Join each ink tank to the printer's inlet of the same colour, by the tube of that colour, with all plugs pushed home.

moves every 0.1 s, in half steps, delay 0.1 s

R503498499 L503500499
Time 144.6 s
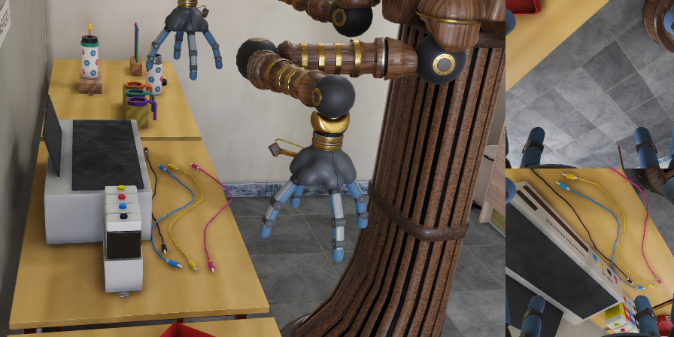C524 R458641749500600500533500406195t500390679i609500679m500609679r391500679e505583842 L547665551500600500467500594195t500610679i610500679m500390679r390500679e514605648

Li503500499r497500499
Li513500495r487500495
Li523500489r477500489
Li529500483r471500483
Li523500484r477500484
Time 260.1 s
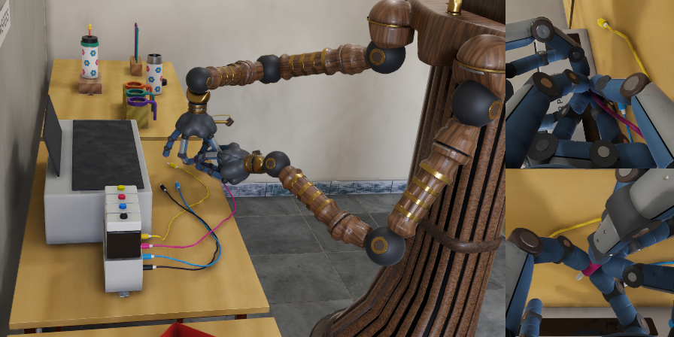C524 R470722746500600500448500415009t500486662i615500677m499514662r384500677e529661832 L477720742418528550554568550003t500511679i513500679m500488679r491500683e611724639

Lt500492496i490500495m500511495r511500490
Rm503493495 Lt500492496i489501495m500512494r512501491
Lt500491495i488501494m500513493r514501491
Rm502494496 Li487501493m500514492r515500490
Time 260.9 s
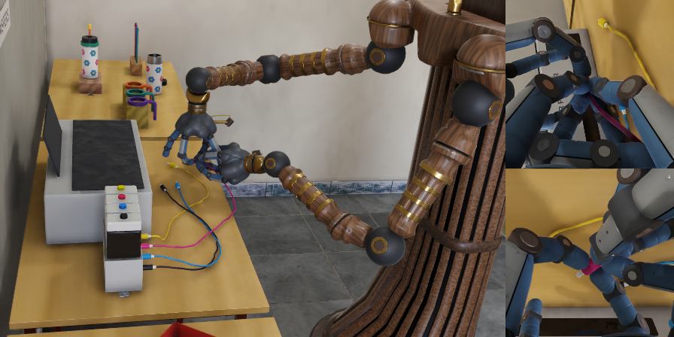C524 R469722746500600500448500415012t500484663i615500677m499516663r384500677e529661832 L477720742418528550554568550001t500509679i512499679m499489679r490500680e611724639

R487488509t500498499m500502499 Lt500491495i487501493m501514492r515500491
R479478514t500496500i502500499m500505500r498500499 L503498499
R473462518t500494500i515500492m500506500r485500492
R469444518i521500489m501505501r483500491
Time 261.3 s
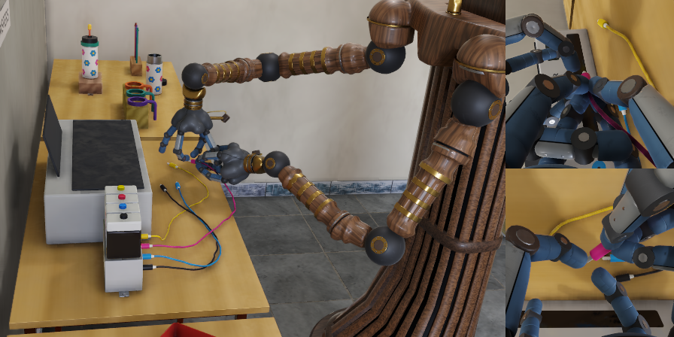C524 R465717749500600500448500415019t500481662i619500675m499520662r381500675e527658832 L477720742418528550554568550001t500510679i512499679m499489679r490499680e611724639

R472430515500498500500i518500490r483500490
R480422508i515500489r484500489e481450493
R496428491502496501500i510500492r487500490e480448490 L505498489502498501500
R514440471502492501500i509500493r490500492e480440490 L507498477502494501500
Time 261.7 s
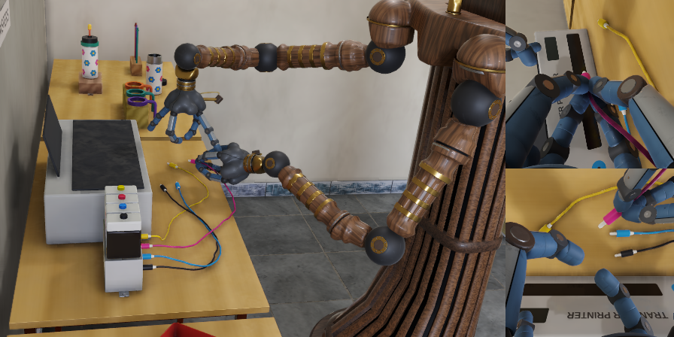C524 R460702751500600500450500414025t500478662i641500662m500522663r360500662e524648832 L477720741418528549553568551001t500510679i512499679m499489679r490499680e612724639

R533458447500488500500e479450480 L509496455499490502500
R548466432500484500500e480472472 L514494433499486502500
R550476431500484500500i501500499e481490466 L516494414500482500500e556522499
R547480438500488500500i502500498r499500499e483494467 L516494401500480500500t500489494i485501492m501516491r517501490e563524507
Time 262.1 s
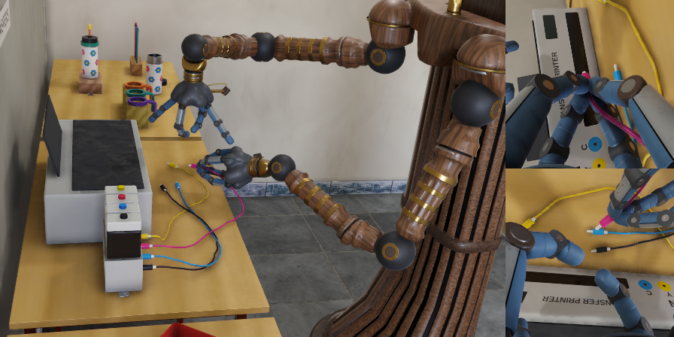C524 R470694736499600500460500408025t500478662i644500659m500522663r355500658e520640827 L480719724412527539546568557001t500510679i512499679m499489679r490500680e622729640

R533484456500492500500e486488475 L518494397499478502500t500488493i484501490m501517489r519501488e570524517
R522488473498494499500e490482484 L519494395499478502500t500487492i482501489m501519488r520500487
R513494488499496497500i503500497e495486493 L518496402500478500500
L515496407500480500500
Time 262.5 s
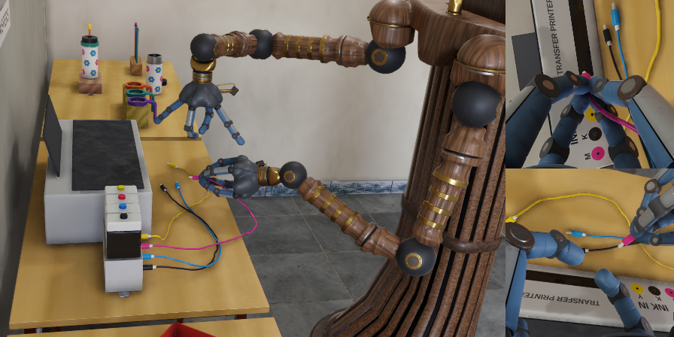C524 R474692731500600500464500407025t500478662i644500660m500522663r354500657e518637824 L483718702407527525536568563000t500509679i512499679m499489679r491499680e638734645

L515496413500482500500
R501498498 L514496420500482500500e546512577
L513496426499482502500
L507502428499482502500
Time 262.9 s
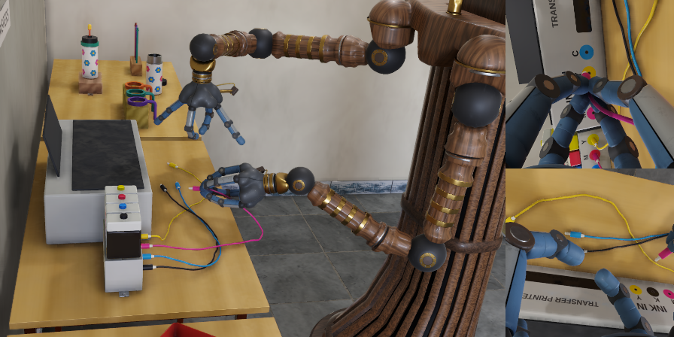C524 R474692731500600500464500407025t500478662i644500660m500522663r354500657e518636824 L485717684404526513527569567000t500509679i512499679m499489679r491499680e648737663

L497506427502478501500
L481514435500476500500t500489494i485501491m501516490r518501489e480498438
L467518450500478500500t500490494i486501492m501515491r516501490e459492408
L455516460499478502500t500490495m501514492e440486401
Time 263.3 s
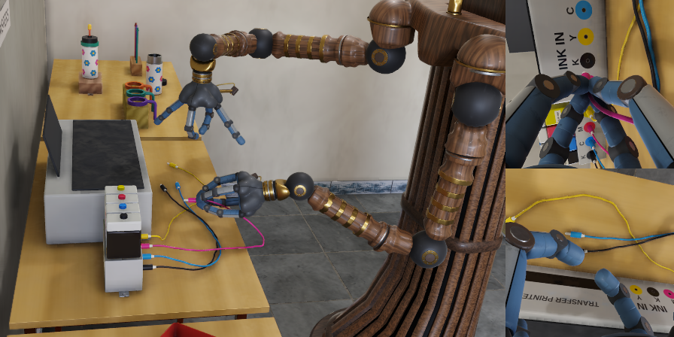C524 R473692731500600500464500407025t500478662i644500660m500522663r354500657e518636824 L478720671403526497516569571001t500510679i512499679m499489679r490500680e645737656

L450514466499478502500t500489494i485501491m501516491r517500489e432480417
L448518469501478503500t500487493i483501490m501518489r520500488e430478443
L451516473501480503500t500487492i482501489m501519488r520500487
L456516476500482500500
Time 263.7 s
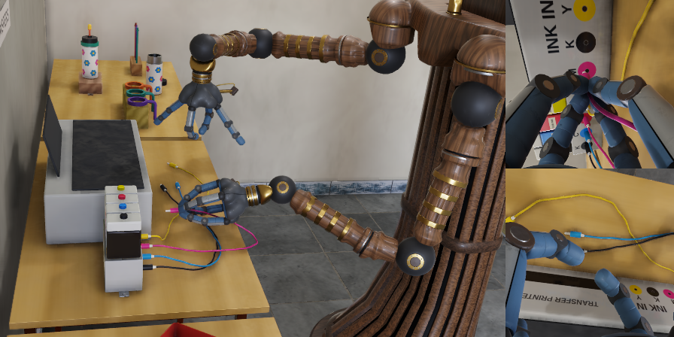C524 R473692731500600500464500407025t500478662i644500660m500522663r354500657e518636824 L468724664404524483505569572000t500509679i512499679m499489679r490499680e631732643

L471512483500486500500
L484506487500492500500
Lt500489494i484501491m501517490r518501489
Lt500491495i487501493m501514492r515501491
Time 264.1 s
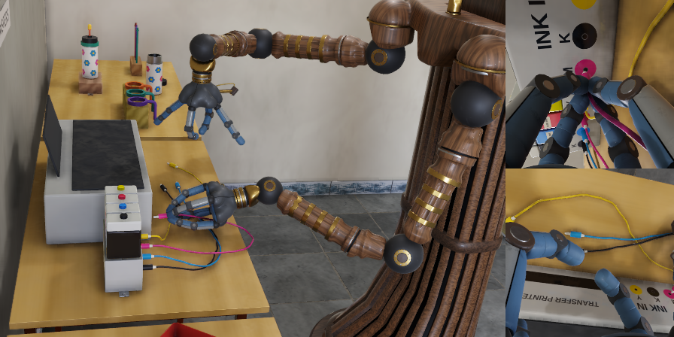C524 R473692731500600500464500407025t500478662i644500660m500522663r354500657e518636824 L463726662406524477500569572000t500509679i512499679m499489679r490499680e625730641

hold
L503500499
hold
L499502497
L496504498
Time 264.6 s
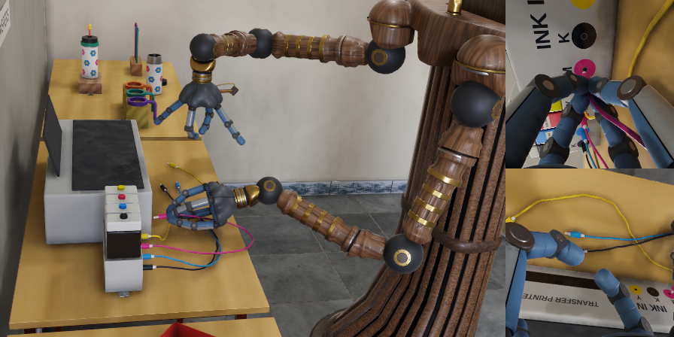C524 R473692731500600500464500407025t500478662i644500660m500522663r354500657e518636824 L463726662406524477500569573001t500509679i512499679m499489679r490499680e625730641

L493502496
L491500496
L488502496
L490504497
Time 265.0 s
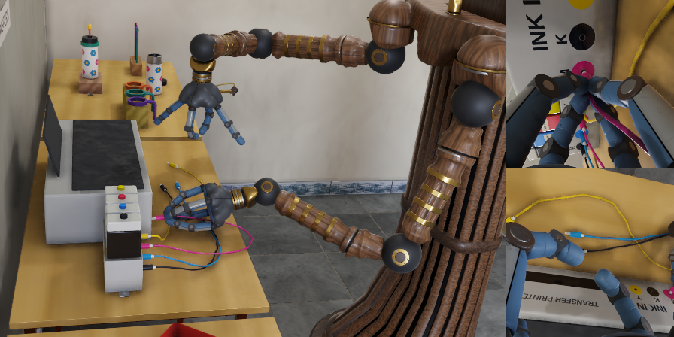C524 R473692731500600500464500407025t500478662i644500660m500522663r354500657e518636824 L461727661406524477500569573001t500509679i512499679m499489679r490499680e622729640

L491504496
L488504492t500489494i485501492m501516491r517500490
L485504490t500488493i483501490m501518490r519500488
L484504492t500487492i482501489m501519488r521500487
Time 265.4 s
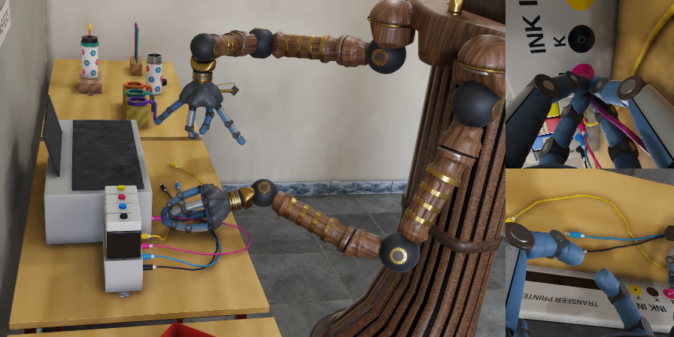C524 R474692731500600500464500407025t500478662i644500660m500522663r354500657e518636824 L459728661406524477500569573001t500509679i512499679m499489679r490500680e621728640

L482504491
L480504490
hold
L487504491
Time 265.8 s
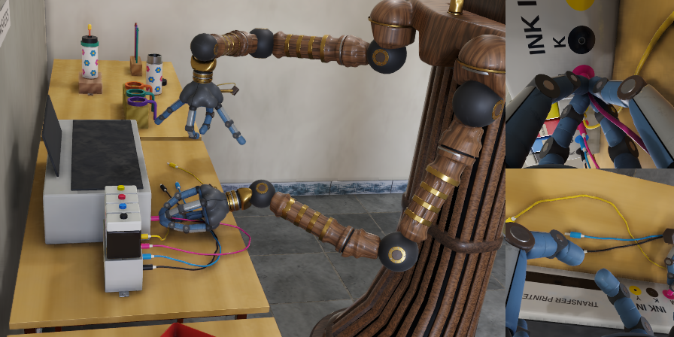C524 R474692731500600500464500407025t500478662i644500660m500522663r354500657e518637824 L457728660406524477499569572000t500509679i511499679m499489679r490500680e620728639

hold
hold
hold
hold
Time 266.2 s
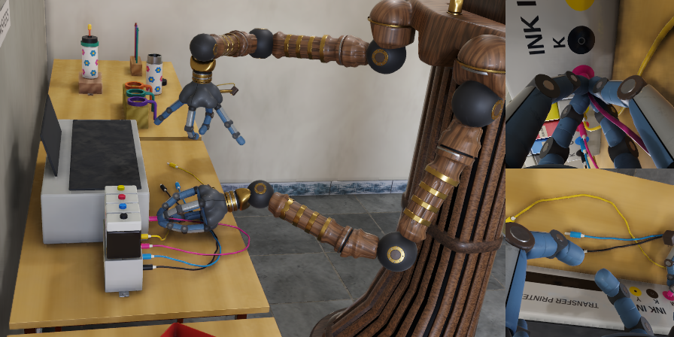C524 R473692731500600500464500407025t500478662i644500660m500522663r354500657e518637824 L456728660406524477499569572001t500509679i511499679m499489679r490500680e619728639

hold
hold
L496502496e486490488
L492502494
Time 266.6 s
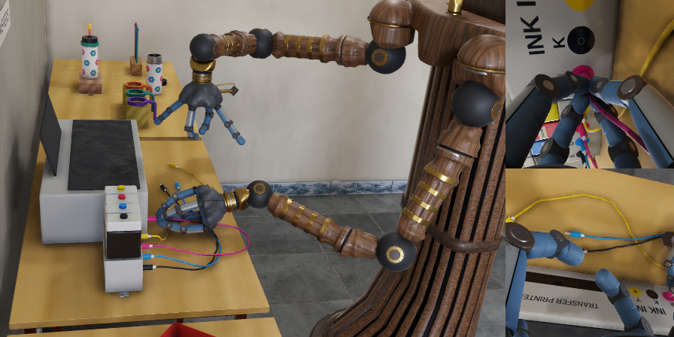C524 R473692731500600500464500407025t500478662i644500660m500522663r354500657e518636824 L456728659406524477499569572001t500509679i511499679m499489679r490500680e618727638

L486502493
L482504491
L482504491
hold
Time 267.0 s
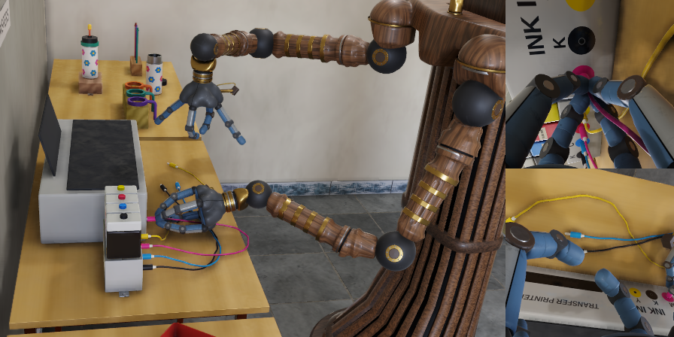C524 R474692731500600500464500407025t500478662i644500660m500522663r354500657e518636824 L454728659406523477499569572001t500509679i511499679m499489679r490500680e617726637

L494504495
L501504498
L504502500
L508502502
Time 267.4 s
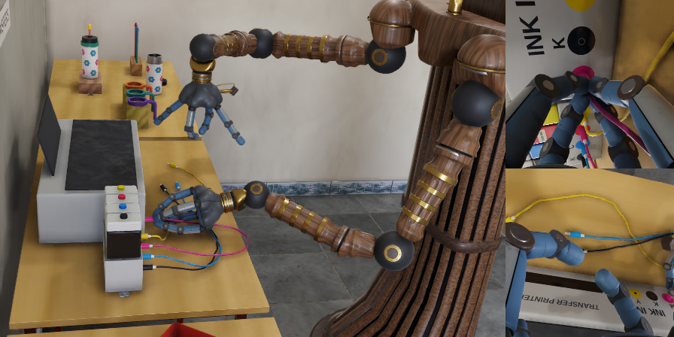C524 R473692731500600500464500407025t500478662i644500660m500522663r354500657e518636824 L454728658406524477499569572001t500509679i512499679m499489679r491500680e617726637

hold
hold
L504500502
L502500501
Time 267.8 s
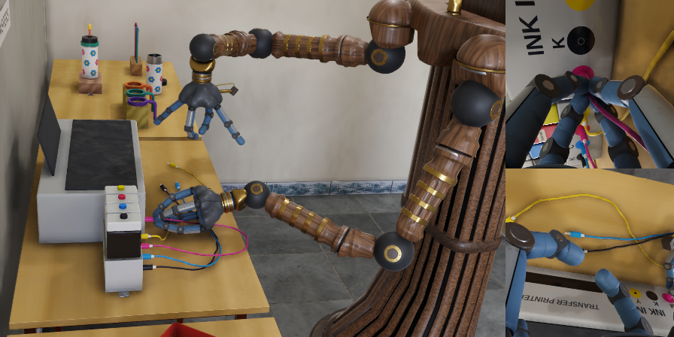C524 R473692731500600500464500407025t500478662i644500660m500522663r354500657e518636824 L454728659406524477499569572001t500509679i512499679m499489679r491500680e617726637

L498502499
L495502497
L493502496
L493502496
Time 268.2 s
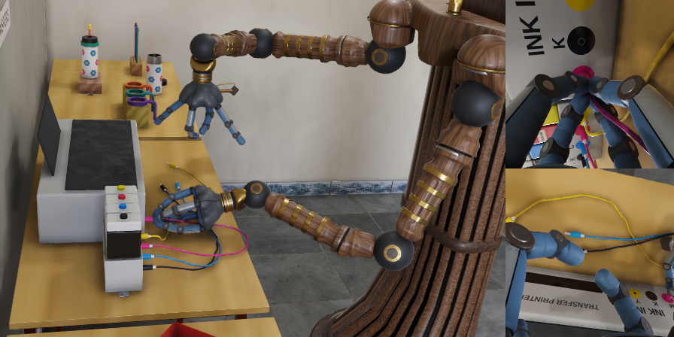C524 R474692731500600500464500407025t500478662i644500660m500522663r354500657e518636824 L454728659406524477499569572000t500509679i511499679m499489679r491500680e616726637

L493502496
hold
hold
hold
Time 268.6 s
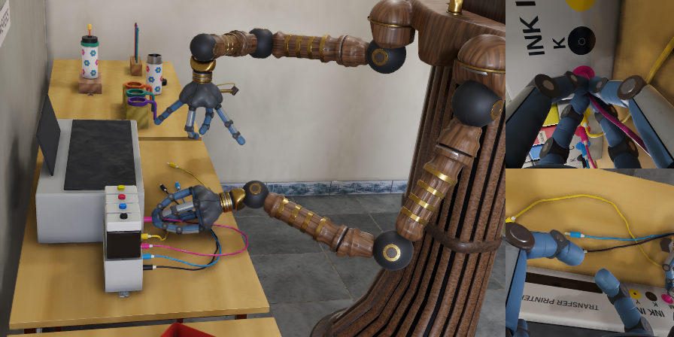C524 R474692731500600500464500407025t500478662i644500660m500522663r354500657e518636824 L453728658406524477499569572000t500509679i511499679m499489679r491500680e616726637

R493498487501498503500
R480500474500494504500
R463500452502490505500
R448500438503486508500
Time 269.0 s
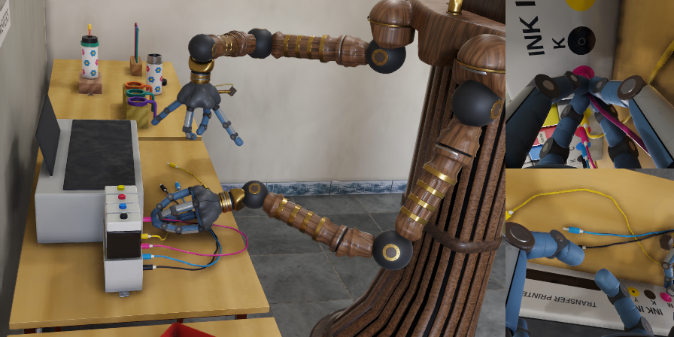C524 R470692727498600500467500406025t500478662i644500660m500522663r354500657e515636818 L453728658406524477499569572001t500509679i511499679m499489679r491500680e615725637

R440502427502484510500e473486424
R438502424501482512500e474486418
R435502425501482512500e478486415
R437502426501482512500
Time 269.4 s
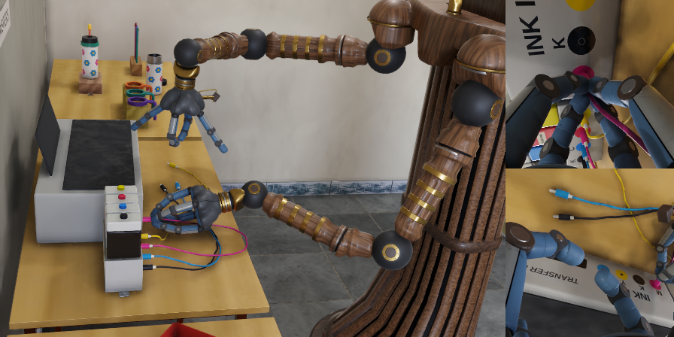C524 R454693709492600501481499402025t500478662i644500660m500522663r354500657e510632800 L452728658406524477499569572001t500509679i512499679m499489679r491500680e615726637

R437500426501482512500
R438502424500482513500
R436502423500482513500
R437502426501482512500e499488401
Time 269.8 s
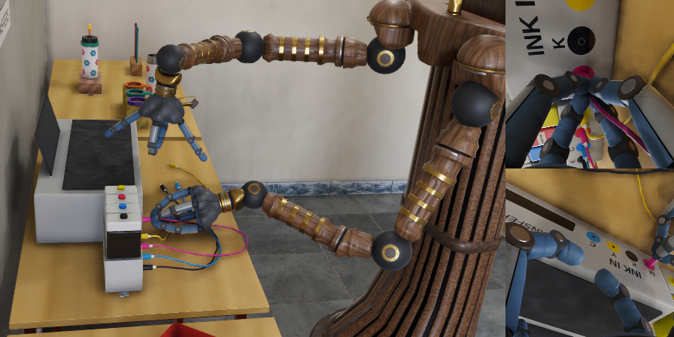C524 R440694695485599500493499400025t500478662i644500660m500522663r354500657e507631779 L452728658406524477499569572001t500509679i512499679m499489679r491500680e615725637

R442504433501484512500
R449506441501486512500
R466516461500492509500
R484522478499496506500
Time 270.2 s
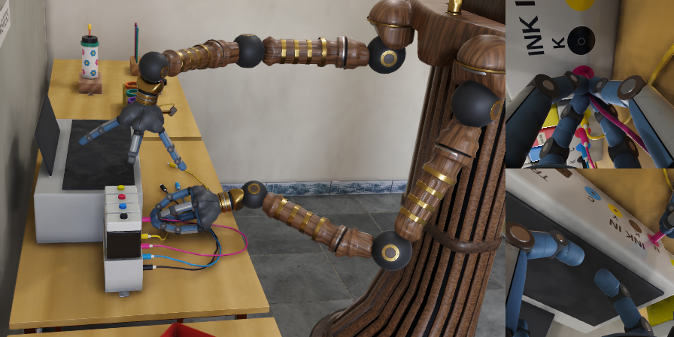C524 R427696680479598499505500400025t500478662i644500660m500522663r354500657e508630762 L452728658406524477500569572001t500509679i512499679m499489679r491500680e615725637

R496524496
R503524499
R504520502
R506516501
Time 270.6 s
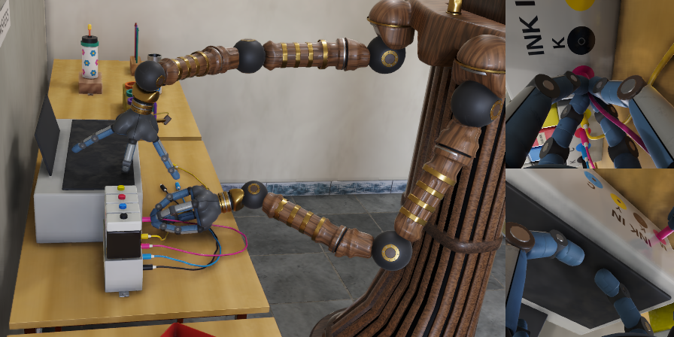C524 R426701679478598499506500400024t500478662i644500660m500522662r354500657e508633761 L452728658406524477500569572001t500509679i512499679m499489679r491500680e615725637

R505516503t500499501
R504518502t500498502m502502502
Rt500497503m502503503
Ri502500498
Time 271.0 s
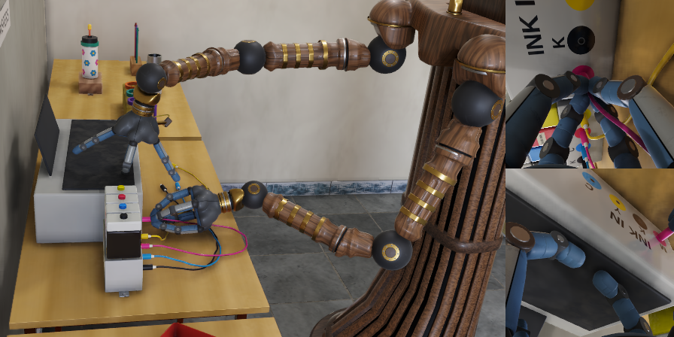C524 R426701679477597499506500400022t500479660i643500660m498521660r354500657e509633761 L452728658406524477500569572000t500509679i512499679m499489679r491500680e615725637

Rt500499502i501500499m502499501r502500502
Rt500501500i497500502m502496498r507500506
R506516501500500500500t500502500i493500505m502495498
Ri492500506r508500506 L500502500
R509514500i495500504r508500506 L498502499
